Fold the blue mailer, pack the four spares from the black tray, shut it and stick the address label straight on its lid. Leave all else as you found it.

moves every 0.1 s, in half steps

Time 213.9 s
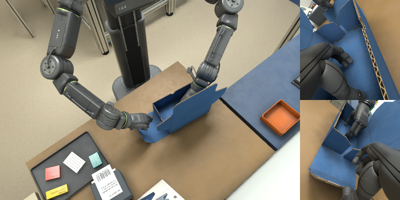C562 R473717339507600501596493526030t508509590i513568592m505537563r492534555l482533550e395668380 L522730366500600499569501572057t512499604i519429605m505430604r492466554l482467549e568660444

hold
Rt513500499
hold
Rt514502499
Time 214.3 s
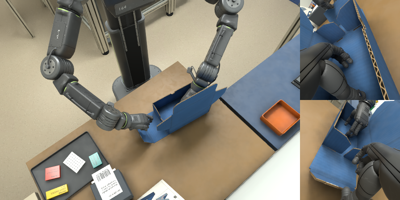C562 R473717339507600501596493526032t509508591i513568592m505537563r492534555l482533550e396668380 L522730365500600499569501572057t512499604i519429605m505430604r492466554l482467549e568660444

R506518506504504494500t515502499
R504508496506508490500t515503498
R496500490505510486500t515502498
R483492485505510484500t512502498
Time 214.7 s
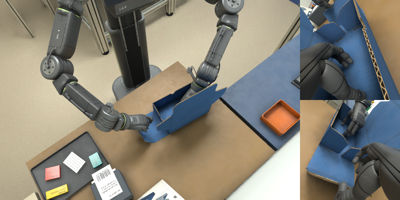C562 R473717338511599502597489523028t519512590i513568592m505537563r492534555l482533550e395669380 L522730365500600499569501572057t512499604i519429605m505430604r492466554l482467549e568660444

R465502477505512480500t508500498
R447518466505514476500t506499499
R440544464505516472500t494498501
R447568466505514474500t490498501e497530522
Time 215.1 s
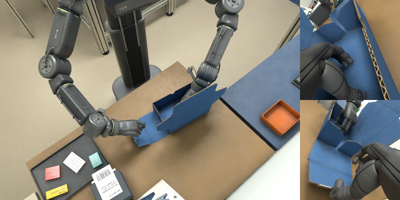C562 R465720333524597504596475515028t522511590i513568592m505537563r492534555l482533550e391671383 L522730366500600499569501572057t512499604i519428605m505430604r492466554l482467549e568660444

R469572481503510480500t489499501e509528518
R494560494502506490500
R506538502t497500500
R508520502
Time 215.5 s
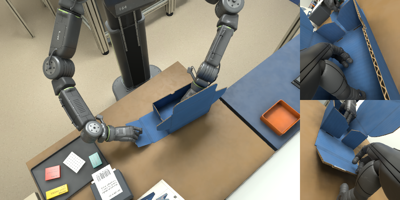C562 R463729332531595504594469512029t513511591i513568592m505537563r492534555l482533550e393675385 L522730365500600499569501572057t512499604i519428605m505430604r492466554l482467549e568660444

hold
R502504500
hold
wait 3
R498502498
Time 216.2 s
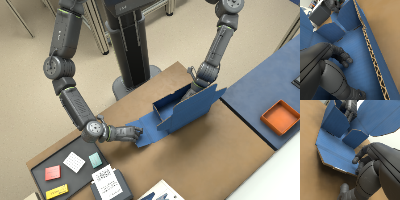C562 R464729332531595504594469512029t513511591i513568592m505537563r492534555l482533550e393675385 L522730365500600499569501572057t512499604i519428605m505430604r492466554l482467549e568660444

hold
hold
hold
R512502506500498500500
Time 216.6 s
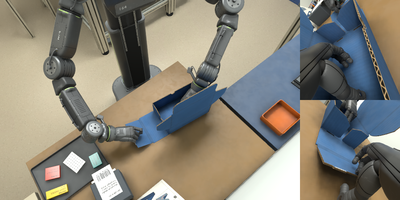C562 R463729332531595504594469512029t513511591i513568592m505537563r492534555l482533550e393675385 L522730365500600499569501572057t512499604i519428605m505430604r492466554l482467549e568660444

R525500513500496500500
R529494517500494504500
R527486515498494508500
R525478513498494512500
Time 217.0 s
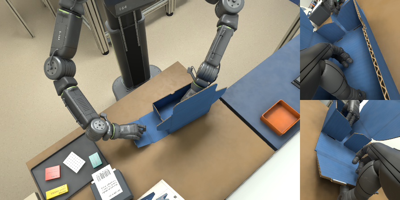C562 R467728334528596504595472515029t513511591i513568592m505537563r492534555l482533550e394675385 L522730365500600499569501572057t512499604i519428605m505430604r492466554l482467549e568660444

R524472511497494514500
R525472513497492516500
R527470515497490518500
R531470519497488518500
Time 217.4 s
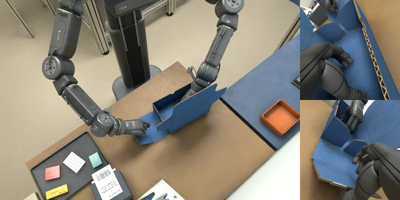C562 R471723337519598503596481520029t513511591i513568592m505537563r492534555l482533550e394672383 L522730365500600499569501572057t512499604i519428605m505430604r492466554l482467549e568660444

R531470521497488518500
R521480521497490516500
R509492520499492514500
hold
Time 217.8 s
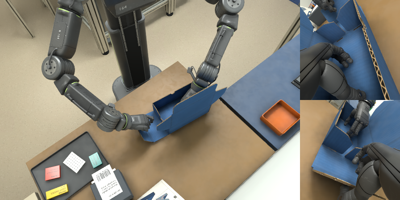C562 R474720340510600502596490525029t513510591i513568592m505537563r492534555l482533550e395670381 L522730365500600499569501572057t512499604i519428605m505430604r492466554l482467549e568660444

hold
R500502502
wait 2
Ri500495500
hold
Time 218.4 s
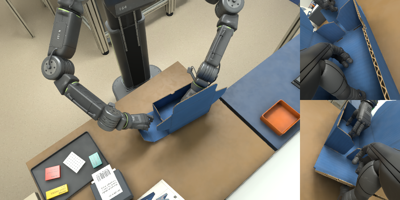C562 R474721340509600502596491526028t513510591i513566592m505537563r492534555l482533550e395670381 L522730365500600499569501572057t512499604i519428605m505430604r492466554l482467549e568660444

Ri500495500
Ri500495500
Ri500495500
Ri500495500
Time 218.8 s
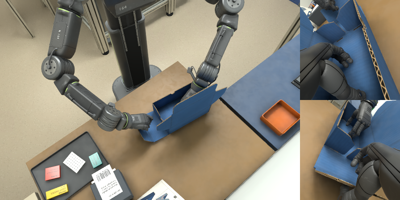C562 R474721340509600502596491526025t513510591i514560592m505537563r492534555l482533550e395670381 L522730365500600499569501572057t512499604i519428605m505430604r492466554l482467549e568660444

Ri500495500
Ri500495500
Ri500495500
Ri501495500
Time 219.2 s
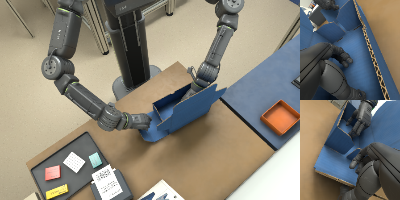C562 R474721340509600502596491526022t513510591i515554592m505537563r492534555l482533550e395670381 L522730365500600499569501572057t512499604i519428605m505430604r492466554l482467549e568660444

Ri501495500
Ri501495500
Ri500495500
Ri500495500
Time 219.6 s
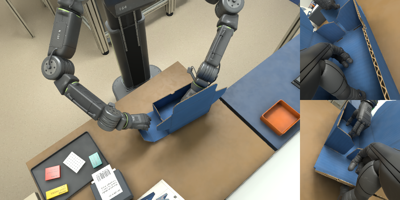C562 R474721340509600502596491526019t513510591i515548592m506537563r492534555l482533550e395670381 L522730365500600499569501572057t512499604i519428605m505430604r492466554l482467549e568660444

Ri500495500
Ri501495499
Rt501504500i501497498m500500499
Rt501511498i502493494m500500497r500500498l500500498
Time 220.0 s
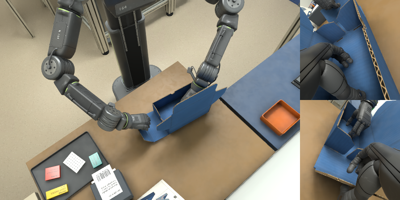C562 R474721340509600502596491526015t513512591i516543591m506537562r492534555l482533550e395670381 L522730365500600499569501572057t512499604i519428605m505430604r492466554l482467549e568660444

Rt501517496i502489491l501500498
Rt502516496i502489492m500500497r500500497
Rt501512497i501491495m500500497l501500498
Rt502516494i502492497r500500498
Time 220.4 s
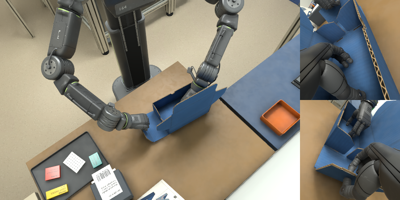C562 R473721340509600502596491526000t514523591i518535585m506537558r492534554l483533548e395669381 L522730365500600499569501572057t512499604i519429605m505430604r492466554l482467549e568660444

Ri502491496m500500497l500500498
Rt502516491i502490494r500500498l500500498
Ri502490492m500500497
Rr500500498l500500498
Rm500500498r500500498
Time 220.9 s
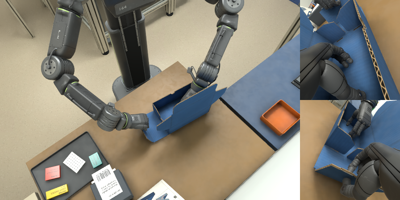C562 R473720340508600502596491526000t513524593i518535587m506537554r491536552l482533545e395669381 L522730365500600499569501572057t512499604i519429605m505430604r492466554l482467549e568660444

hold
R504500500
R504492502498500504500m500501499r500500498l500501499
R506482504498502508500
R512470508496500512500
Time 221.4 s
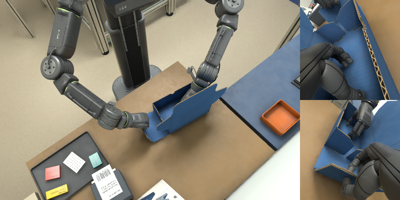C562 R474719341506600501596494526000t513524593i517535588m506538553r491536550l482534544e395669380 L522730365500600499569501572057t512499604i519429605m505430604r492466554l482467549e568660444

R518460509497502516500r500501498l500501499
R527454515495500518500
R535454519495500520500
R541456520495500522500e531470475
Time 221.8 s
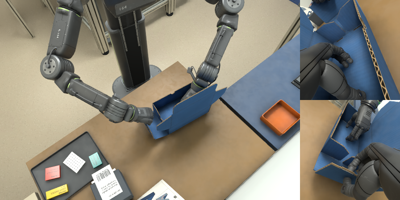C562 R477712343496600498596504526000t513525592i517536588m506538553r491537549l482535543e397665378 L522730365500600499569501572057t512499604i519429605m505430604r492466554l482467549e568660444

R545458524495500524500i503488490r500499499e539464470
R549462526495500522500e541458470
R547470526495500520500e543460472
R535480519e531470481
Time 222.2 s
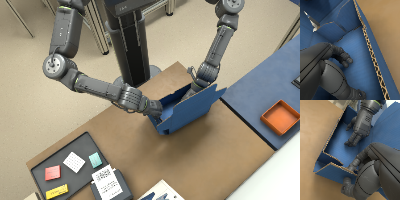C562 R485706347483598495595517526000t513525592i517536588m506538553r491537548l482535543e403659373 L522730365500600499569501572057t512499604i519429605m505430604r492466554l482467549e568660444

R516492507
R486506491504502490500
R461518478507502478500
R445532468511500468500
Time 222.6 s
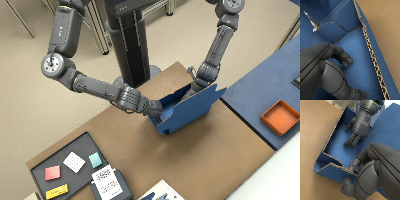C562 R483707346489599497596512526000t513525592i517536588m506538553r491537548l482535543e402658373 L522730365500600499569501572057t512499604i519428605m505430604r492466554l482467549e568660444

R443538468511500464500
R459530476507500472500
hold
hold
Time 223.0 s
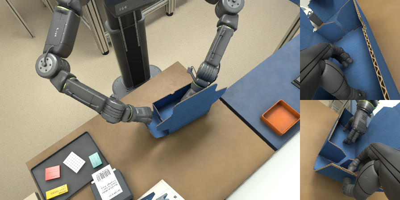C562 R477711343503600501596496526000t513525592i517536588m506538553r491536548l482535543e395662377 L522730365500600499569501572057t512499604i519428605m505430604r492466554l482467549e568660444

hold
R500502498
hold
Rt502508496i502494495
Rt500501500i500499500
Rt500499500i500501501
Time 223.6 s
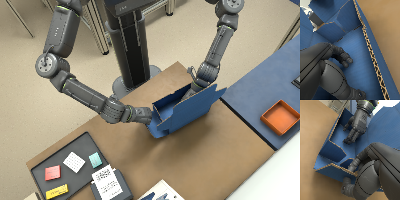C562 R476711343504600501596496526001t513524593i517536588m506538553r491536548l482535543e394662377 L522730365500600499569501572057t512499604i519428605m505430604r492466554l482467549e568660444

Rt500498500i500501501
Rt500498499i499502501
Rt500497499i499503501
Rt500493498i498513502m500499503r500500501l500500502
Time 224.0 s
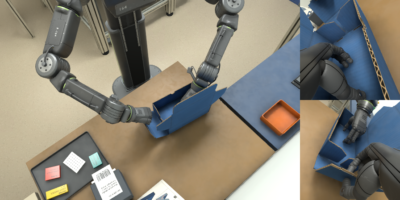C562 R477711343504600501596496526005t513521592i517539590m506538553r491536548l482535543e394662377 L522730365500600499569501572057t512499604i519428605m505430604r492466554l482467549e568660444

Rt500491498i497519502m500497504r500497503l500499503
Rt500489500i497523501m500500505r500499503l500499505
Rt500488504i498520501m500500505r500497504
Rm500501505
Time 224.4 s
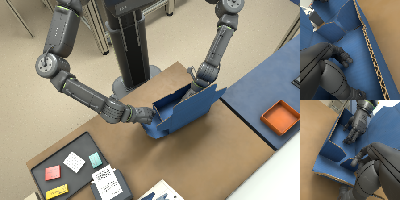C562 R477711343504600501596496526030t513508593i514564592m506537559r492534552l481534548e394662377 L522730365500600499569501572057t512499604i519428605m505430604r492466554l482467549e568660444

Rt500495503i499507500r500499503
R498494498l500500501
R494482496m499500501
R490470492r500500501
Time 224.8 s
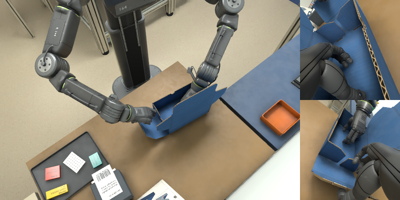C562 R476709342503600501596497526035t513504595i513568591m505537562r492533554l481534549e394662377 L522730365500600499569501572057t512499604i519428605m505430604r492466554l482467549e568660444

R488462491r500500501l501500501
R483462487504502492500
R479468483505504480500
R475476479509508468500t500502499l500499501
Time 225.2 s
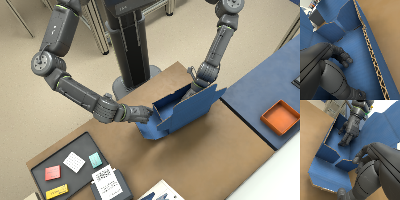C562 R473703340510600502596490525035t513505595i513568591m505537562r492533555l482534549e391660377 L522730365500600499569501572057t512499604i519428605m505430604r492466554l482467549e568660444

R473484477508508462500t500503497
R473486475508510460500t500504496
R475488477508510458500t500504496
R475490477508510458500t500503498
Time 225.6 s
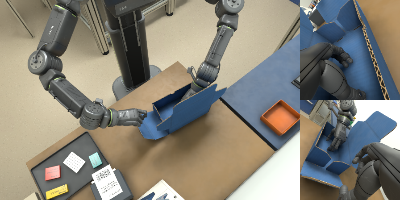C562 R470701337532594506593467519031t513509591i513568591m505537562r492533555l482533550e386663381 L522730365500600499569501572057t512499604i519428605m505430604r492466554l482467549e568660444

R475492477510510458500
R479494481509508466500e489518516
R487496487
R496500492502502490500
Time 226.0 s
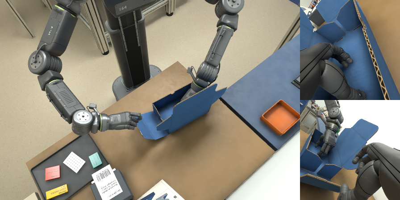C562 R467699334549587508586451514029t513510591i513568591m505537562r492533555l482533550e384666384 L522730365500600499569501572057t512499604i519428605m505430604r492466554l482467549e568660444

hold
hold
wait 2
Rt501499503i500502504m500500504
Rt501494509i502509511m500504519
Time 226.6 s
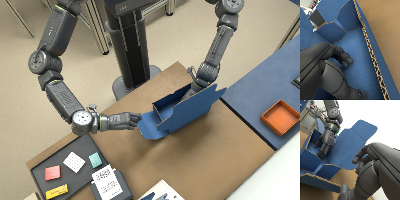C562 R467699334550586508585450514030t513510591i513569592m505536563r492533555l482533550e384666384 L522730365500600499569501572057t512499604i519428605m505430604r492466554l482467549e568660444

Rt501486512i503516512m499524537
Rt499482510i505516509m500544538
Rt499485504i505511502m500544524
Rt500493500i504504500m502532507
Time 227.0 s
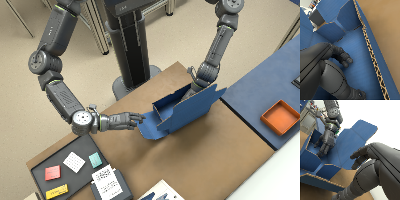C562 R467699334550587508585450514075t513492604i517588604m504573605r492533555l482533550e384666384 L522730365500600499569501572057t512499604i519428605m505430604r492466554l482467549e568660444

Rt500497499i503502500m501517500
Rm501508500
hold
hold
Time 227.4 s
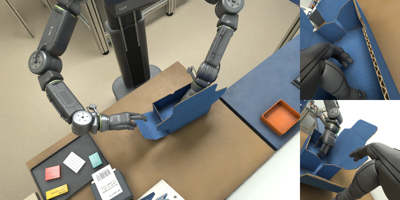C562 R467699334550587508585450514080t513489603i520590604m505589605r492533555l482533550e384666384 L522730365500600499569501572057t512499604i519428605m505430604r492466554l482467549e568660444

hold
R486510497500500502500t500505501i500498500m500498500
R470520495500500504500t500512501i500493501m500492500
R458528492500500506500t500517501i500488501m500488500
R454532492500500506500t500514501i500486501m500488500
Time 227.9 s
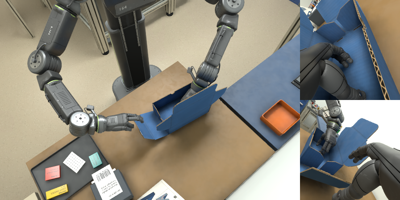C562 R463702334548587508586451514070t513500604i520583605m505583605r492533555l482533550e382666385 L522730365500600499569501572057t512499604i519428605m505430604r492466554l482467549e568660444

R458536492498500506500t500512500i500487500m500488500
R460540494498500506500t500506500i500489500m500488500
R464542495498500506500t500505500i500496500m500495500
R468542495500500506500i500496500m500495500
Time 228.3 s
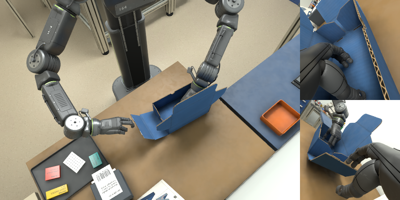C562 R456708333546589507588454514046t513511604i520569605m505569605r492533555l482533550e381667386 L522730365500600499569501572057t512499604i519428605m505430604r492466554l482467549e568660444

R484542501500500506500t500509499i500496499m500497499l501500499
R500544504500500506500t500501500i500498500m500498500l501500500
R512546508t500508499i499495500m500495499l500500499
R516546507498500504500t500496500i500501500m500500501l500500501
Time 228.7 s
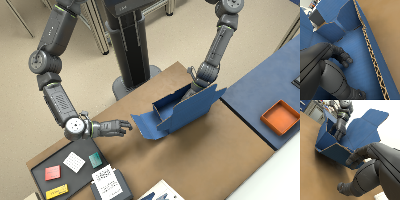C562 R454715333543590507589456514038t513515604i520566605m505566605r492533555l482533550e382669387 L522730365500600499569501572057t512499604i519428605m505430604r492466554l482467549e568660444

R520546509498500504500i500501500
R524542509
R526542511500500504500m500501500e518512499
R530538511e520512497
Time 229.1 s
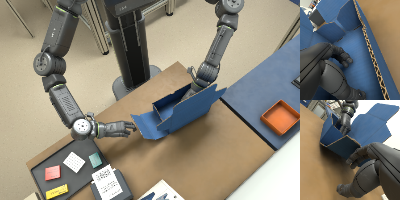C562 R458722335542591506590458514042t513512604i520566605m505567606r492533555l482533551e385672387 L522730365500600499569501572057t512499604i519428605m505430604r492466554l482467549e568660444

R537524517502498496500e520514499
R547504518501492486500e524518501
R547480520503486480500
R547462518505480478500
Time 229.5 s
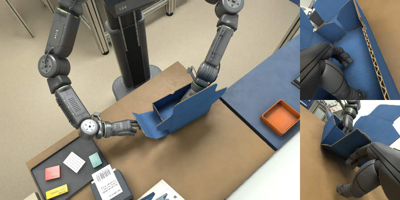C562 R465723338546588509587453517042t513512604i520567605m505567605r492533555l482533551e389674387 L522730365500600499569501572057t512499604i519428605m505430604r492466554l482467549e568660444

R547450518505478478500
R549448518505478480500
R537462515503482486500
R522480507
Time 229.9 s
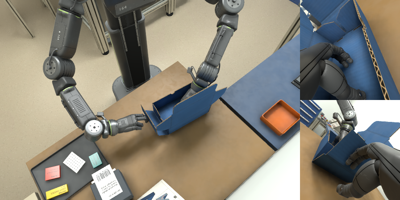C562 R472715341554583517578444526042t513512604i520567605m505566605r492533555l482533551e394675385 L522730365500600499569501572057t512499604i519428605m505430604r492466554l482467549e568660444

R510494502502496498500
hold
hold
Rm500501500
